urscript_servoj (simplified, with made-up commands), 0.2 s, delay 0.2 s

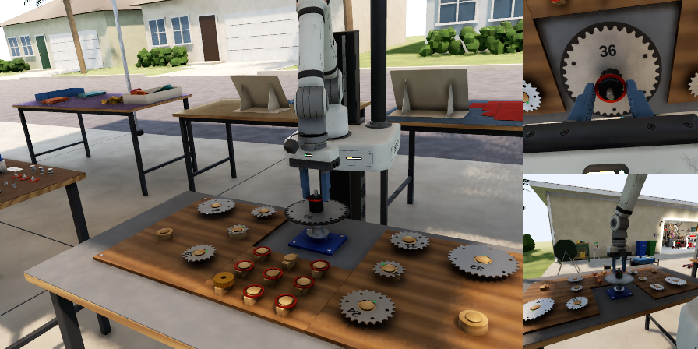R joints -11 30 120 0 30 23, 501 89 122, 0 0 -100, -20 -98 0, 42. Torso joints 578. Base. Camera 1446 383 514, -86 -40 -32, -39 92 -9
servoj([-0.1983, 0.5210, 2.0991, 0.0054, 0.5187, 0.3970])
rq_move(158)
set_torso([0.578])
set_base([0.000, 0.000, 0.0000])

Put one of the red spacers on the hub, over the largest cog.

servoj([-0.1972, 0.5725, 2.1048, 0.0060, 0.4627, 0.3952])
rq_move(181)
